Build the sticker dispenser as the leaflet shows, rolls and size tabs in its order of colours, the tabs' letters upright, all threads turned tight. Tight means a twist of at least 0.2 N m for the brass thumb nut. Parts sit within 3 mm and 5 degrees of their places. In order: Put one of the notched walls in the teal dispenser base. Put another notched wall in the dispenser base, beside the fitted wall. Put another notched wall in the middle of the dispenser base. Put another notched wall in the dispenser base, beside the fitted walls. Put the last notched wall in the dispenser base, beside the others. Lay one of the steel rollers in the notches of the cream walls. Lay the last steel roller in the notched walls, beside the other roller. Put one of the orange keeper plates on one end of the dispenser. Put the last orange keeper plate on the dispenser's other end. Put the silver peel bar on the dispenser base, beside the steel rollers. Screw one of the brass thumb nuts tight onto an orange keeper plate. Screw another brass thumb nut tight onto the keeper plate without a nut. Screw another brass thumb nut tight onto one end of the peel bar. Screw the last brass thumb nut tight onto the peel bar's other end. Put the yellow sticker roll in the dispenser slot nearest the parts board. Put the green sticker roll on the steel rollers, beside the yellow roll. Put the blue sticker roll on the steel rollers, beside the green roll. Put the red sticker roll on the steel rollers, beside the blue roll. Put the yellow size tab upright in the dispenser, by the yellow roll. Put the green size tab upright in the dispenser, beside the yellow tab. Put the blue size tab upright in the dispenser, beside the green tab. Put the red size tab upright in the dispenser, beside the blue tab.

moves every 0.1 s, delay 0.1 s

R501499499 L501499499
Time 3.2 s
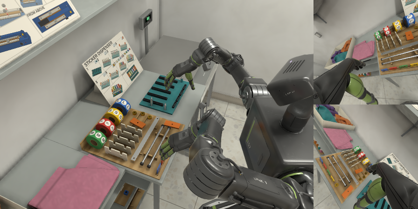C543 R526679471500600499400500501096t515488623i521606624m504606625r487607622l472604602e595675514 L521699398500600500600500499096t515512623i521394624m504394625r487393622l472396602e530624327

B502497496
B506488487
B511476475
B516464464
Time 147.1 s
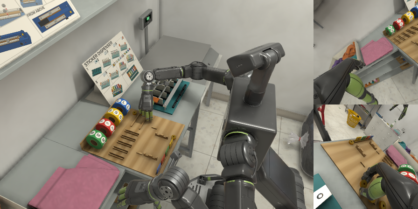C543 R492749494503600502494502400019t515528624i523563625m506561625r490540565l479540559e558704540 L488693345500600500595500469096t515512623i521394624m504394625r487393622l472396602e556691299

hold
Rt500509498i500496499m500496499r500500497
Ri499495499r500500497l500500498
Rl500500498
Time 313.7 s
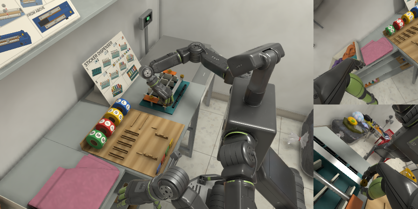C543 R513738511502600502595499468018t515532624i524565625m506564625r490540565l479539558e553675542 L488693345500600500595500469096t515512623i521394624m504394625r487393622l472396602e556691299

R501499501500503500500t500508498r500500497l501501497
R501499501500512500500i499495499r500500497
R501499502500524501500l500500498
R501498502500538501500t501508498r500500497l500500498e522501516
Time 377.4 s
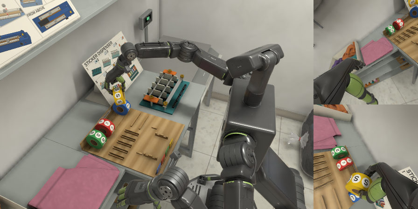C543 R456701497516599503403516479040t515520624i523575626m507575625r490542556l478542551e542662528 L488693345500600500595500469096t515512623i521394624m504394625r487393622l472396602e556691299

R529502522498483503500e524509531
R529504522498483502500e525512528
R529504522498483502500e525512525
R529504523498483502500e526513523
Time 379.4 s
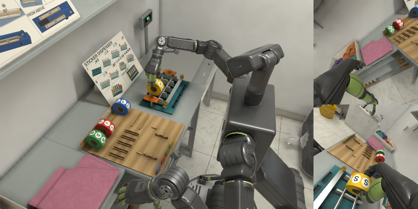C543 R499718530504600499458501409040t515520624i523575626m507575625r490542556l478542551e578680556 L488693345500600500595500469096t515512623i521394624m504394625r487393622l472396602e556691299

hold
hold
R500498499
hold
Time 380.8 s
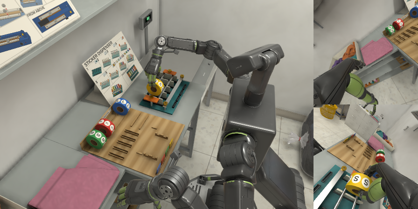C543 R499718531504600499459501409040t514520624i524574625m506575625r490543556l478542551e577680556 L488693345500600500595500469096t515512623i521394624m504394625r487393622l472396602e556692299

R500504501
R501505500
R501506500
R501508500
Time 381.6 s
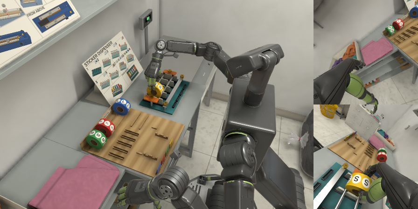C543 R499724531504600499459501409040t514520624i524574625m506575625r490543556l478542551e577682556 L488693345500600500595500469096t515512623i521394624m504394625r487393622l472396602e556691299

R501500500
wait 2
Rt501510499i500496500m500495499
Rt500499500i500500501m500499500
Rt500498500i500502500m500502500
Rt500496500i500504500m500504500
Rt500490500i500511499m500511500r500499502l500499501
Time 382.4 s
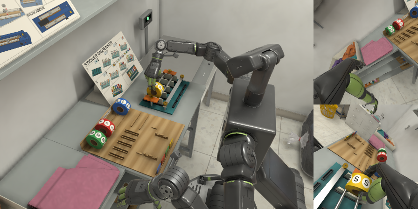C543 R499724531504600499459501409045t514517624i524576626m506577626r490543556l478542551e577683556 L488693345500600500595500469096t515512623i521394624m504394625r487393622l472396602e556692299

Rt501488500i500511500m500511500r500498506l500499504
Rt501492500r500499504l500499503
Rr500497504l501499505
Rr500499505l500500503
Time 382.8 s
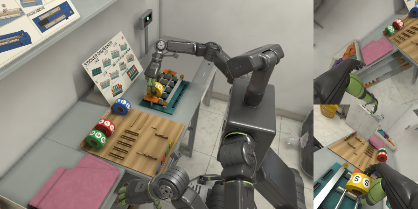C543 R499724531504600499459501409066t515506625i524587626m506588626r490541561l478540555e577683556 L488693345500600500595500469096t515512623i521394624m504394625r487393622l472396602e556692299

Rl500500503
R501493500t500499500i500501500m500501500r500501503
R501482500r500500502l500500501
R496473494500503501500e497487500
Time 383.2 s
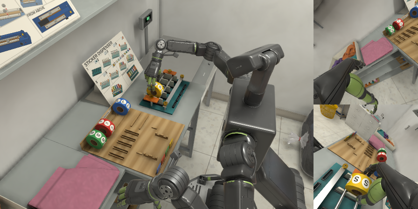C543 R499721531504600499459501409067t515506625i524588626m506588626r490540565l478540558e577681556 L488693345500600500595500469096t515512623i521394624m504394625r487393622l472396602e556692299

R487468484499509502500l501499502
R479475473497514503500t500498500i499503500m500502500
R472491465496518504500
R469503462496520504500t500496500i500504500m500504500
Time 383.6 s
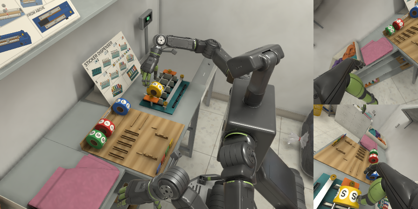C543 R488712518498600496438496422071t515504625i523591626m506590626r490540566l479539560e574678554 L488693345500600500595500469096t515512623i521394624m504394625r487393622l472396602e556692299

R468507461496521504500
R468507460496522505500t500496500i500504500m500504500
R468508460497522505500e480496490
R468508460497521505500t500496500i500504500m500504500e476493487
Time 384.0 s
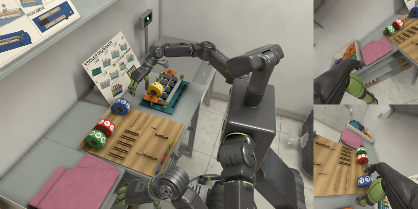C543 R474715503491599494419489443079t515500625i524594626m506594626r490540566l479539560e566678551 L488693345500600500595500469096t515512623i521394624m504394625r487393622l472396602e556692299

R468508459496521505500
R469509459496521505500t500496500i500503500m500504500
R469508460497521505500
R468508460497521505500t500496500i500503500m500504500
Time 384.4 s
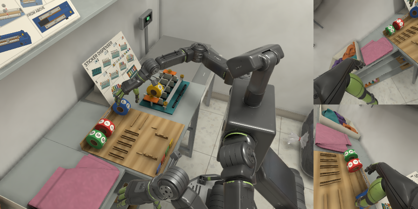C543 R457719483480598494405480476089t515495625i524599626m506599626r490540566l479539560e552677541 L488693345500600500595500469096t515512623i521394624m504394625r487393622l472396602e556692299

R468509461497522505500
R468509461497522504500t500497500i500503500m500504500
R468509460497522504500
R468509461497522505500t500495499i500505499m500505500e467509444
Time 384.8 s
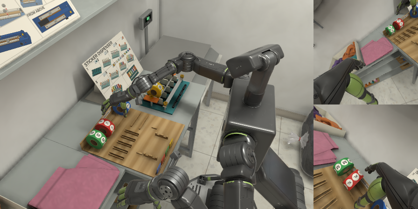C543 R444723467473596497404474505095t515492624i524602625m506602626r490540566l479539560e535682522 L488693345500600500595500469096t515512623i521394624m504394625r487393622l472396602e556691299

R467509461497522505500
R469512463498521504500
R473517467498519504500
R481519476499514504500
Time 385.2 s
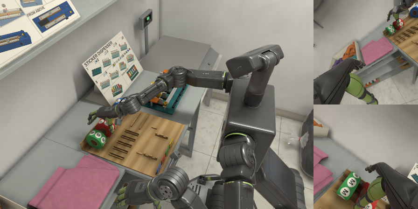C543 R430728451467594502412468535096t515488623i524604625m506606626r490540566l479539560e525686494 L488693344500600500595500469096t515512623i521394624m504394625r487393622l472396602e556691299

R491520488500508502500
R498515498500503501500
R501507501
R501502501
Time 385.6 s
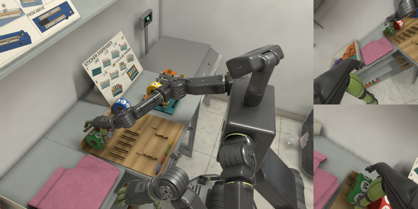C543 R427734448465594504415466541096t515488623i524604625m506606626r490540566l479539560e525690485 L488693345500600500595500469096t515512623i521394624m504394625r487393622l472396602e555691299

hold
hold
hold
hold
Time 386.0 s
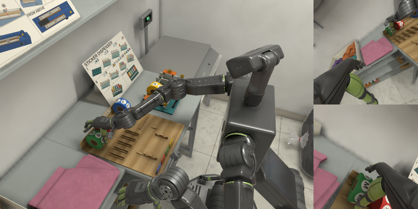C543 R427735448465594505415466541096t515488623i524604625m506606626r490540566l479539560e525690485 L488693345500600500595500469096t515512623i521394624m504394625r487393622l472396602e555691299

hold
hold
R502498501
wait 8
R502506502500501500500 Le504498500
R501514503
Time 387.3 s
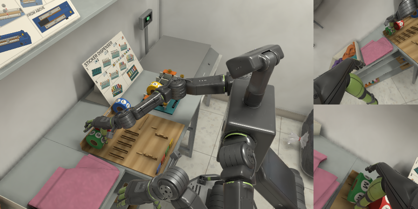C543 R427735448465594505415466541096t515488623i524604625m506606626r490540566l479539560e525690485 L488693345500600500595500469096t515512623i521394624m504394625r487393622l472396602e556691299

R501515502
R502513501
R501506502
hold
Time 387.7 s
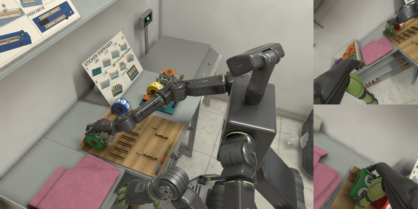C543 R427741448465594505415466541096t515488623i524604625m506606626r490540566l479539560e525693484 L488693345500600500595500469096t515512623i521394624m504394625r487393622l472396602e556691299

hold
Rt500508502i500501500m500494500
Rt500514502i500499500m500488500
Rt500504501
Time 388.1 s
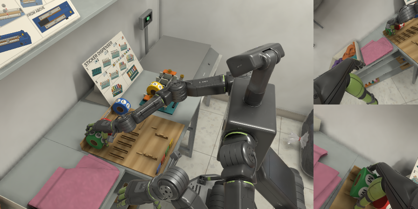C543 R427741448465594505415466541096t515490623i524605625m506603626r490540566l479539560e525693484 L488693345500600500595500469096t515512623i521394624m504394625r487393622l472396602e556691299

Rm500501500
Rt500509504i500495502m500497500r500501499l500500499
Rt500517504i500492502m500494500r500500497l500500497
R501497501t500521504i499489503m500490500
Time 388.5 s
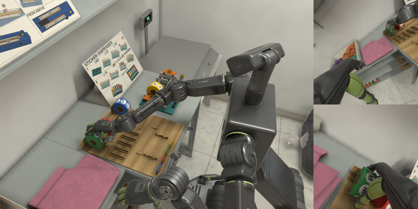C543 R427741448465594505415466541094t515493624i524603625m506601625r490540565l479539559e525693484 L488693345500600500595500469096t515512623i521394624m504394625r487393622l472396602e556691299

R501488501r500500497l501500497
R501475501r500500497l501501498
R502464500500500501500t499517503i499489503l501501498
R503457500m500490500r500500497l500500498
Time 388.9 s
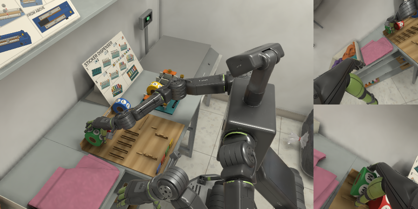C543 R427732449465593505416466542089t515497626i524602626m506600626r491540561l479540555e525689486 L488693345500600500595500469096t515512623i521394624m504394625r487393622l472396602e556691299

R507452506e498474513
R512453514t501515502m500492500r500500497l500500498e500475522
R521463525e505481537
R528474534
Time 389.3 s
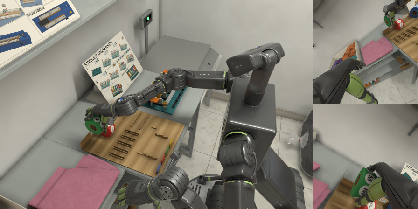C543 R434713456464593505416465542088t514496625i524601626m506598626r491540558l479540553e525679497 L488693345500600500595500469096t515512623i521394624m504394625r487393622l472396602e556691299

R532483541r499501499l500501498
R534487542
R534490542e522496547
R534489541i500492502r500501499l500501499e525495544
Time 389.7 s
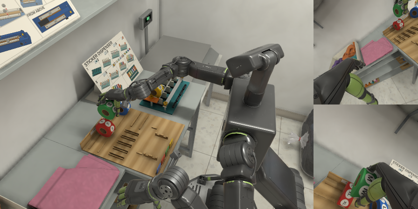C543 R446708472464593505416466542088t514496625i524600626m506598626r490541557l479541551e533678519 L488693345500600500595500469096t515512623i521394624m504394625r487393622l472396602e556691299

R534489541e528497543
R534491542e530497539
R533490542r500502499e533496537
R533489541e535496534
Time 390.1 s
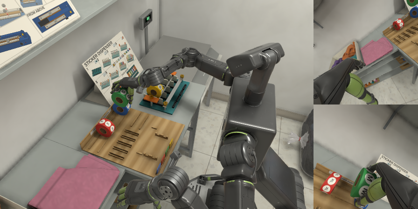C543 R461704490465593505416466542088t514496625i524600626m506598626r490542556l478542551e547676537 L488693345500600500595500469096t515512623i521394624m504394625r487393622l472396602e556691299

R534490542e539498533
R534490542e543496531
R534490542
R534489541
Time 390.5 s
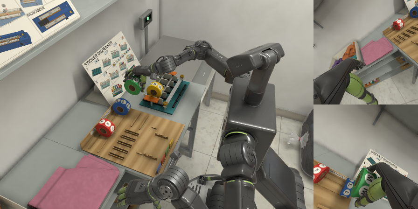C543 R475700508465594504416467542088t514496625i524600626m506598626r490543556l478542551e566675551 L488693345500600500595500469096t515512623i521394624m504394625r487393622l472396602e556691299

R533488541
R532490541
R533490542
R533490541e553498510
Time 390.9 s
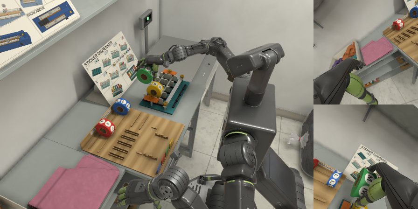C543 R492695528466594504415467542088t514496625i524600626m506598626r490543556l478542551e588675559 L488693345500600500595500469096t515512623i521394624m504394625r487393622l472396602e556691299

R532495540e553498506
R531504539t502516503i498493502m500493501
R525521532500500499500
R517535524
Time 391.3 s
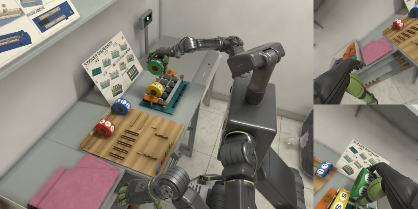C543 R504701544466594504415468542090t515494625i523601626m506598626r490543556l478542551e610676560 L488693345500600500595500469096t515512623i521394624m504394625r487393622l472396602e557691299

R509540513
R503538504
R499534500
R499532500t500517503i500493502m501494500
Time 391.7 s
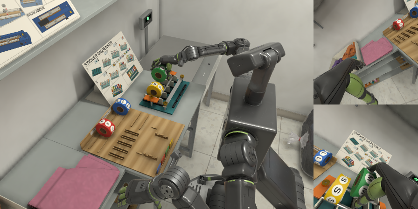C543 R506716546466594504415468542090t515494625i523601626m506598626r490543556l478542551e616678559 L488693345500600500595500469096t515512623i521394624m504394625r487393622l472396602e557691299

R500528500
R500522500
R500512500
hold
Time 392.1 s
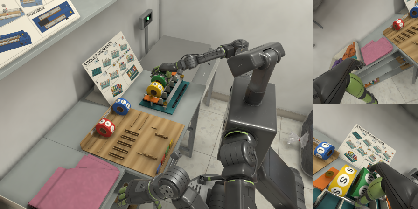C543 R506726546466594504415468542090t515495625i524601626m507598626r490543556l478542551e615680559 L488693345500600500595500469096t515512623i521394624m504394625r487393622l472396602e557691299

hold
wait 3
R499499500
R498499499
hold
